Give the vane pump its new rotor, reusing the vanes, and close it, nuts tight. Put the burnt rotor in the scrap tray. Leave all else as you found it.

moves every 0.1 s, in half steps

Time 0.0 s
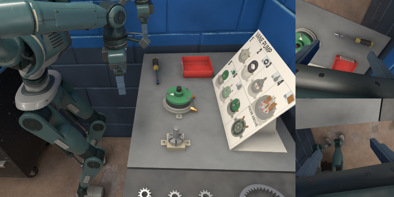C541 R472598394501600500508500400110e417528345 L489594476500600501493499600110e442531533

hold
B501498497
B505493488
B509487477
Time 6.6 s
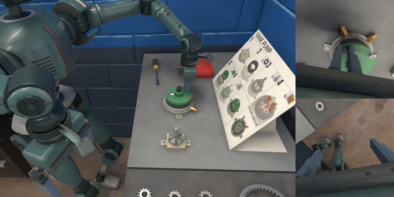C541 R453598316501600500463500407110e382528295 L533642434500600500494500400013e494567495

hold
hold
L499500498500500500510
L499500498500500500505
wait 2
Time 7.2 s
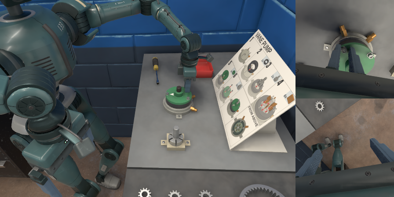C541 R453598315501600500463500407110e382528295 L533642433500600500494500400018e495567495

hold
hold
L501498502
hold
L500496500500500500482
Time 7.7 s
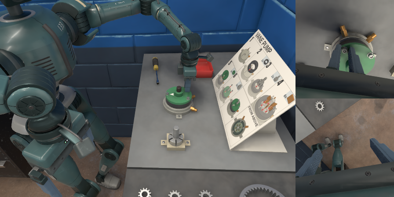C541 R453598316501600500463500407110e382528295 L533641434500600500494500400018e494567495

hold
hold
hold
hold
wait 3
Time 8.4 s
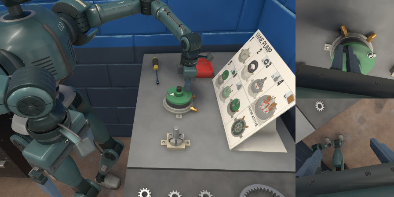C541 R453598316501600500463500407110e382528295 L533641434500600500494500400009e494567495

L499500498500454500500
L499500498500408500500e501498497
L499500498499394503500
L499500498499392503500e501496497
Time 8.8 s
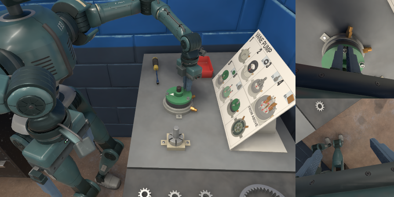C541 R453598316501600499463500407110e382528295 L533641434500600500555500417009e494567495

L499500498500392500500
L499500498500392500500e501496497
L499500498499392503500
L499500498499392503500e499492498
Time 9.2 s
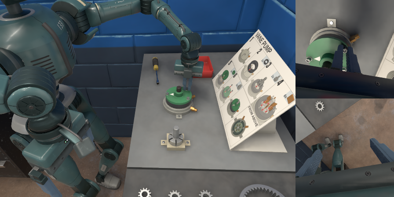C541 R453598316501600499463500407110e382527295 L533641434500600500599500485009e495566495

L499500498498390501500
L499500498500390500500
L499500498499392503500
L499500498499392503500e501496497
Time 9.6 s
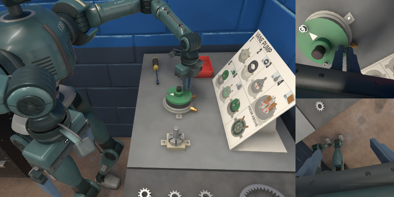C541 R453598316501600500463500407110e382528295 L533641434500600500578500563009e494565494

L499500498500390500500
L499500498500390500500e499490498
L499500498498392501500
L499500498499392503500
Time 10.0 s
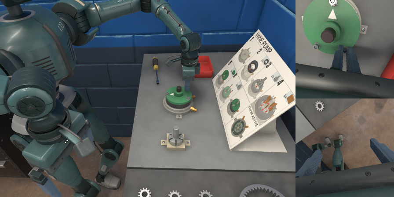C541 R453598315501600500463500407110e382528295 L533641434500600500506500600009e494563494

L499500498499392503500e501498497
L499500498498390501500
L500500500500392500500e501496497
L500500500500392500500
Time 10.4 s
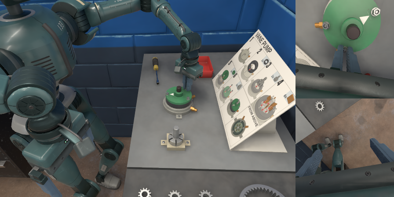C541 R453598316501600499463500407110e382528295 L533641434500600500430500572009e495563494

L500500500498392501500e499490498
L500500500498392501500
L500500500501392502500
L500500500501398502500
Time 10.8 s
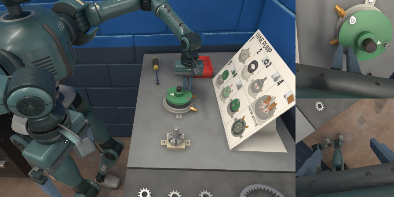C541 R453598315501600500463500407110e382528295 L533641434500600500400500498009e495562493

L500500500500436500500
hold
hold
L500500500500500500500
L500500500500500500510
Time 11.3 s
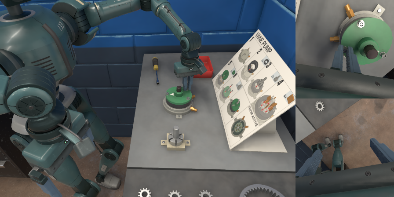C541 R453598315501600500463500407110e382528295 L533641434500600500402500480009e495562493

L500500500500500500508
hold
hold
L500500500500508500500
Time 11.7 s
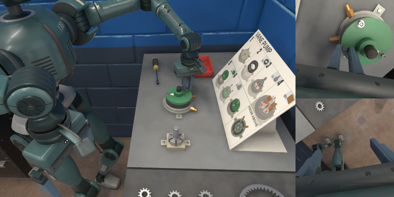C541 R453598315501600500463500407110e382528295 L533641434500600500402500480017e495562493

L500500500500548500500e501498497
L500500500500592500500
L499500498499610498500e500500500
L500502500499612498500
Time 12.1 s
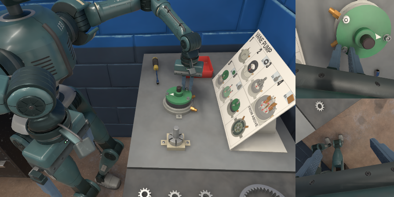C541 R453598316501600500463500407110e382528295 L533641434500600500407500536017e495562493

L500500500500614500500
L501500502500616500500
L500500500502614499500e500502500
L500500500501614497500
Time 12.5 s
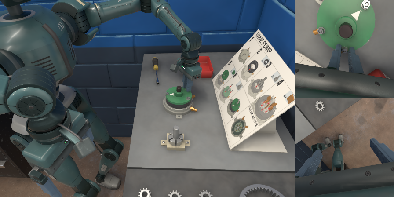C541 R453598316501600500463500407110e382528295 L533641434500600500468500595017e495563494

L500500500499616498500e499500503
L500500500500614500500
L500498500500614500500
L500500500500614500500e500502500
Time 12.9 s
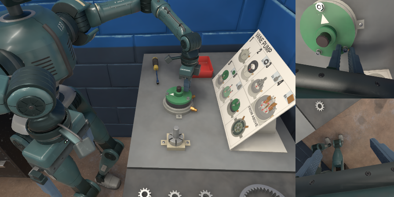C541 R453598315501600500463500407110e382528295 L533641433500600500552500585017e494565494

L500502500499614498500
L500500500499614498500
L499500503502614499500e500500500
L500500500501614497500
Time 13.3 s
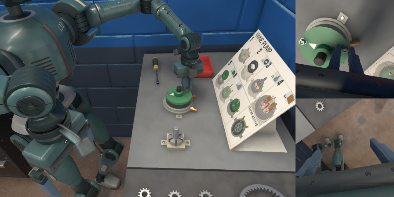C541 R453598316501600500463500407110e382528295 L533641434500600500599500515017e494565494

L501500497499614498500
L500500500500614500500e500502500
L501500502500614500500
L500498500499614498500
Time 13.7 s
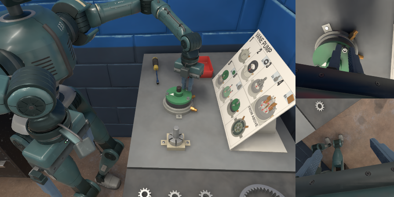C541 R453598316501600500463500407110e382528295 L533641434499600500575500434017e494566494

L500500500499614498500e499500503
L500500500499614498500
L500500500501614497500
L500500500501608497483e500500500
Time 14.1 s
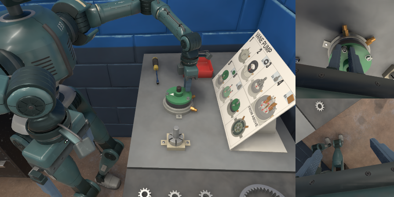C541 R453598315501600500463500407110e382528295 L533641434500600500498500400017e494567495

L500500500500568500500
hold
hold
L500500500500492500500
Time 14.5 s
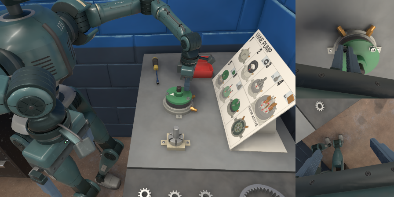C541 R453598315501600500463500407110e382528295 L533641434500600500469500405009e494566495

L500500500500452500500
L500500500500408500500
L499500498500390500500e501498497
L499500498499386503500
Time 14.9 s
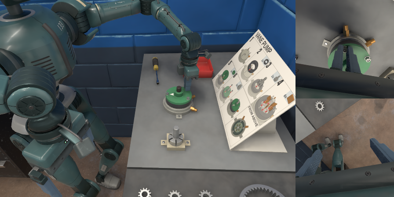C541 R453598316501600500463500407110e382527295 L533641434500600500526500403009e494566495

L499500498499386503500e499492498
L500500500501386502500
L500500500500386500500
L499500498500386500500e500496500
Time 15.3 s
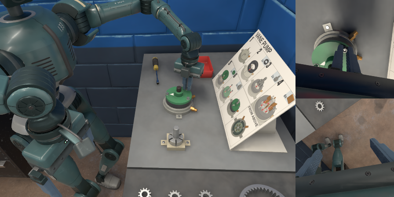C541 R453598315501600500463500407110e382528295 L533641434500600500591500458009e494566495

L499500498499386503500
L499500498499386503500
L499500498500386500500e501496497
L499500498500386500500
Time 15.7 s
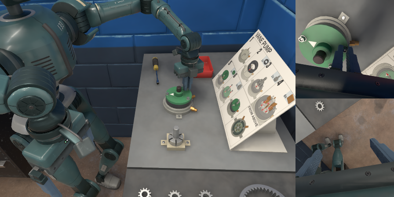C541 R453598316501600499463500407110e382527295 L533641434500600500591500542009e494565494

L499500498499386503500e499490498
L499500498499386503500
L499500498498386501500
L499500498498384501500e500496500
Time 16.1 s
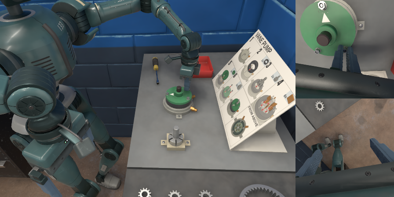C541 R453598316501600500463500407110e382528295 L533641434500600500526500596009e494564494

L499500498499384503500
L499500498499386503500
L499500498500386500500e499492498
L499500498500386500500
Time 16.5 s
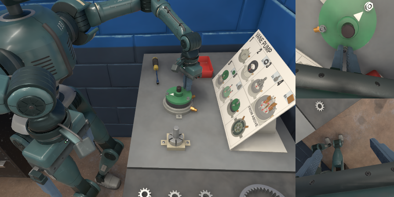C541 R453598316501600500463500407110e382528295 L533641434500600500442500582009e495563494

L499500498498386501500
L499500498498386501500e501496497
L499500498499386503500
L499500498501394502500e501492496
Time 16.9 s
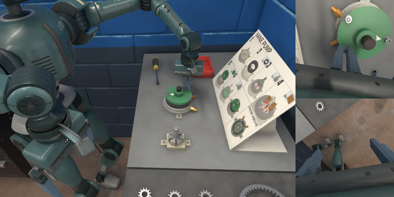C541 R453598316501600499463500407110e382527295 L533641434500600500400500509009e495562493

L499500498500434500500
hold
hold
L499500498500500500500
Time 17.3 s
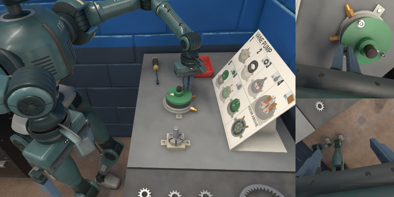C541 R453598316501600499463500407110e382528295 L533641434500600500402500479009e495561493

hold
hold
L499500498500502500510
L499500498500502500508
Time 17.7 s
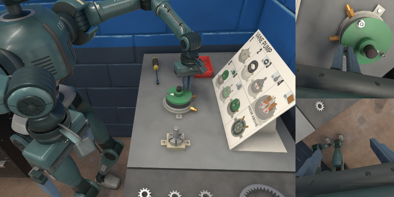C541 R453598316501600500463500407110e382528295 L533641434500600500402500479011e495561493

hold
hold
L501500502500508500500
L501500502500548500500
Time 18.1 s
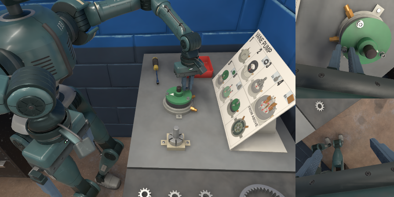C541 R453598315501600500463500407110e382528295 L533641433500600500402500482017e495561493

L500500500500592500500e499502503
L500500500500610500500
L500500500499614498500
L501500502499614498500e501506502
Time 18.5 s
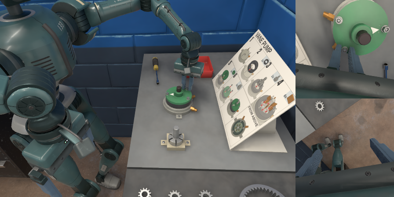C541 R453598315501600500463500407110e382528295 L533641433500600500417500556017e494563494

L500500500500614500500
L500500500500614500500
L500502500499614498500e500500500
L500500500499614498500
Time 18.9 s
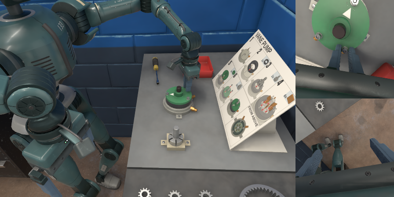C541 R453598315501600500463500407110e382528295 L533641434500600500489500599017e494563494

L500498500501614497500
L501500502502614499500
L500502500500614500500e501500497
L500500500500614500500
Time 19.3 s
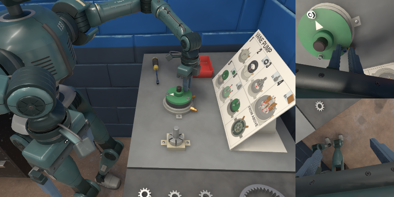C541 R453598316501600500463500407110e382528295 L533641434500600500569500572017e494564494

L500498500499614498500
L500502500499614498500
L500500500501614497500e500502500
L500500500502614499500
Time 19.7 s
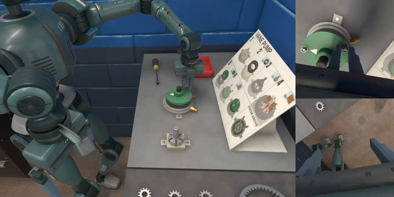C541 R453598316501600500463500407110e382528295 L533641434500600500600500494017e494566495

L499500498500614500500e501500497
L500502500500614500500
L500500500499614498500
L500500500499614498500e499502503
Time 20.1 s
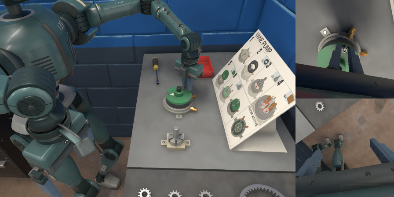C541 R453598315501600500463500407110e382527295 L533641434500600500559500419017e494567495

L500500500499614498500
L500498500499616498500
L501500502500606500483e500498500
L500500500500566500500
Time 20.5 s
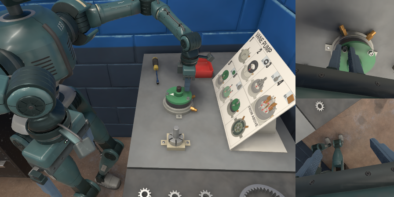C541 R453598316501600500463500407110e382528295 L533641434500600500478500402014e494567495

hold
hold
L500500500500492500500
L500500500500452500500
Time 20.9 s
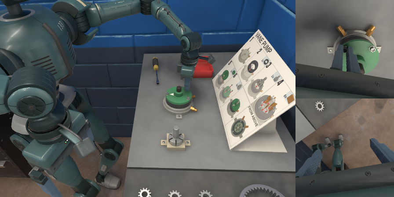C541 R453598316501600500463500407110e382527295 L533641434500600500471500404009e494566495

L500500500500408500500
L500500500500390500500e501498497
L499500498501386502500
L499500498499386503500e501496497
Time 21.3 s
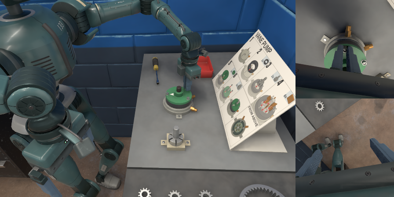C541 R453598316501600500463500407110e382528295 L533641434500600501546500411009e494566495

L500500500498386501500
L500500500500386500500e501496497
L500500500501384502500
L499500498501386502500e501492496
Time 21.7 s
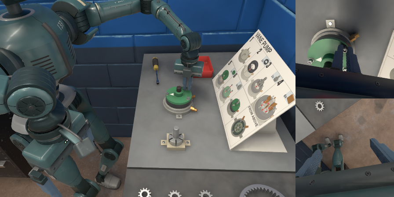C541 R453598315501600500463500407110e382527295 L533641434500600500598500478009e494566495

L499500498498386501500
L499500498498386501500
L500500500499386503500e501496497
L500500500501386502500
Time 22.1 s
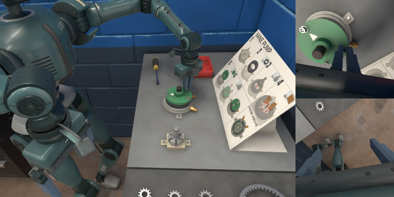C541 R453598316501600500463500407110e382528295 L533641434500600500579500561009e494564494

L499500498501386502500
L499500498498386501500e501496497
L499500498498386501500
L499500498499386503500
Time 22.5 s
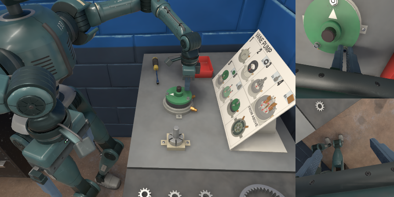C541 R453598316501600499463500407110e382527295 L533640434500600500505500600009e494564494

L499500498499386503500e499492498
L499500498500386500500
L499500498500386500500
L499500498498386501500e501496497
